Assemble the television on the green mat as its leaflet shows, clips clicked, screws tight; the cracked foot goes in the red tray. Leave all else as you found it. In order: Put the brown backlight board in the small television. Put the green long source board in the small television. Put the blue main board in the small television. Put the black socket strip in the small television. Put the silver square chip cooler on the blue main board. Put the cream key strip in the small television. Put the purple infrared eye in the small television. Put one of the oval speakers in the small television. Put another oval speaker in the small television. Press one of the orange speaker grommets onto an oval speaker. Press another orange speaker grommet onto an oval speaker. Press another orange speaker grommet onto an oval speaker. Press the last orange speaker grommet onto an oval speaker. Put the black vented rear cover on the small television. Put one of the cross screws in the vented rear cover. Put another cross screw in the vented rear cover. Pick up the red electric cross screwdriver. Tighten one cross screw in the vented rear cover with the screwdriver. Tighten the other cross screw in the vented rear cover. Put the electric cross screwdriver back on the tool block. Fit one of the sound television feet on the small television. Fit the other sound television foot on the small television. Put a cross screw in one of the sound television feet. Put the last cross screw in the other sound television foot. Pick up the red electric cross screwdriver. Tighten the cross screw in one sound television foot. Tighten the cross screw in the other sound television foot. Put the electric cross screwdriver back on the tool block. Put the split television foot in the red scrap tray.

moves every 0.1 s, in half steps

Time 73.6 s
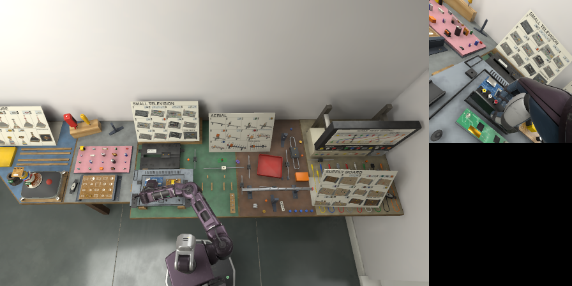C564 R411905365500600500499500600012t514527603i519553604m506552604r492536547l482535542e477841341

R501500498
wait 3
R499500497502498496500
R501500498505494491500
R501502498506492489500t501523490m499488494
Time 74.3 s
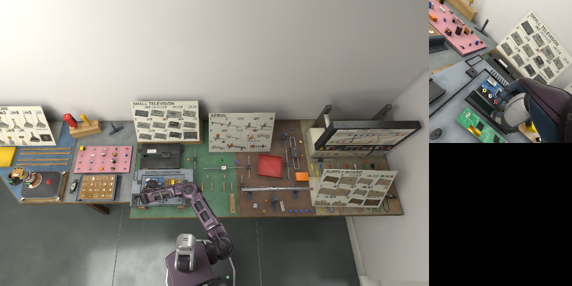C564 R411906365503600501497499600012t514528603i519553604m506552604r492536547l482535542e476841341

R500504500
R500506500
R501506498
R499506497
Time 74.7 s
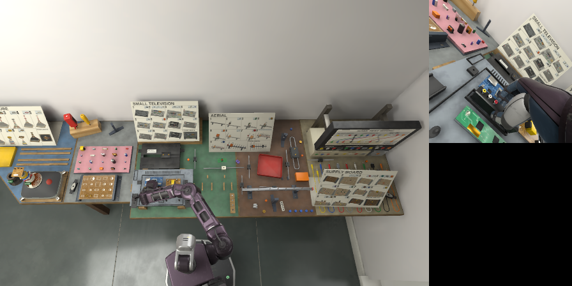C564 R411907365505600503494498600012t513527603i519553604m505552604r492536547l482535542e475842340

R499506497
R499506497
R501506498
R501506498e501514498
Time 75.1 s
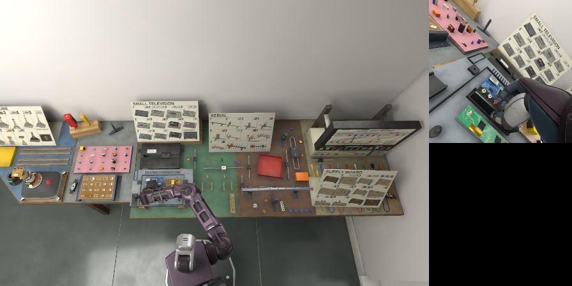C564 R411908365505600503494497600012t513527603i519553604m505552604r492536547l482535542e475843340

R501508498e505516498
R501510498e504518497
R501514498
R501516498
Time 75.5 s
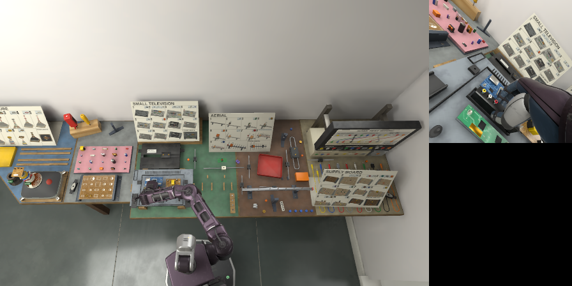C564 R411908365505600503494497600012t513528603i519553604m505552604r492536547l482535542e476845340

R498500499500500500500t501524489i499488496m499487494
Rt501525489
hold
R501502498t502525489
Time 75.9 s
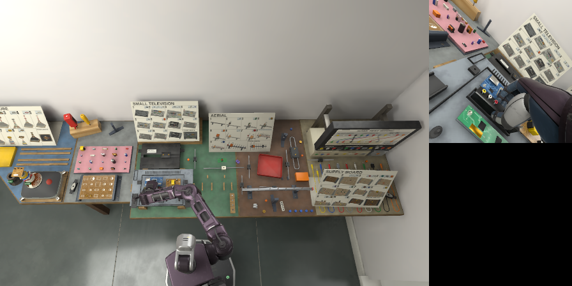C564 R411908365505600503494497600012t513528603i519553604m505552604r492536547l482535542e476845340

hold
hold
R501496498e499490502
R502492496e496486503
R501488498t502524490e503484504
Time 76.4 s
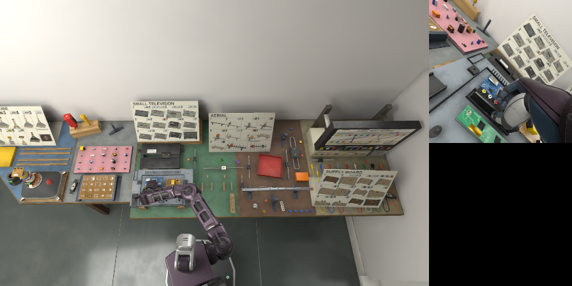C564 R411907365505600503495497600012t513528603i520553605m505552604r492536547l482535542e476843340

R501486498e503486504
Re499490502
hold
R499498497t501523490i499490496m500488494
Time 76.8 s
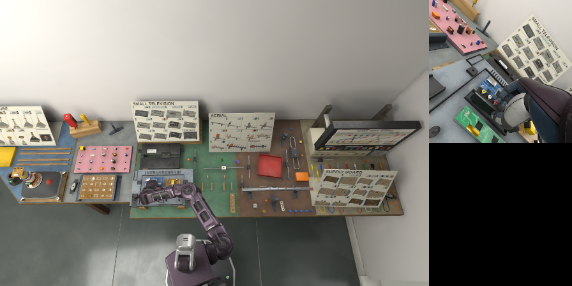C564 R411906365505600503494497600012t513527604i520552604m505552604r492536547l482535542e476842341

hold
Rt501522491
hold
hold
R499498497498502499500
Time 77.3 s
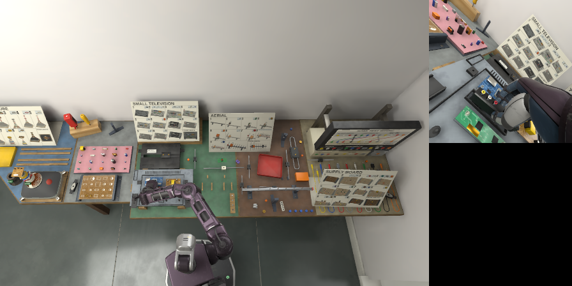C564 R411906365505600503494497600012t512527604i520552604m505552604r492536547l482535542e476841341

R498498499497508501500
R498500499497508501500e493494496
R498502499497506501500
R501504498t502523490i498491497
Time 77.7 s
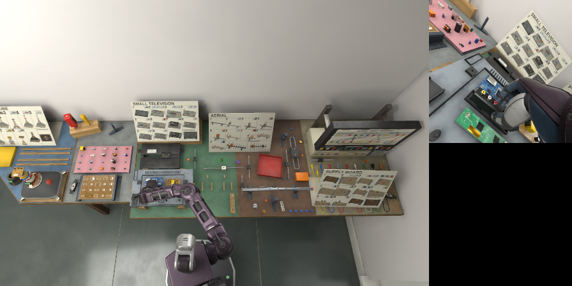C564 R411906365505600501499499600012t512527604i520552604m505552604r492536547l482535542e474841340

R501504498
R501506498
R501506498
R501506498
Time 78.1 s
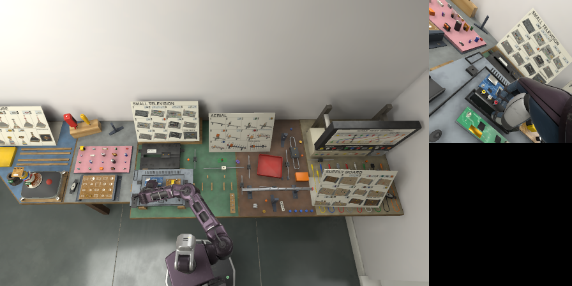C564 R411907365505600500499500600012t512527604i519552604m505552604r492536547l482535542e474842340

R501506498e503514499
R499508497
R501508498
R499510497t503524490i499489496
